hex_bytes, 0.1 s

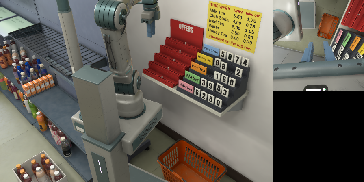R 32 572 1267, 0 100 0, 45 0 89, 25. Base. Camera 1016, -4 58 81, 100 7 0

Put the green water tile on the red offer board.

800800800800800800C5F8357FF767
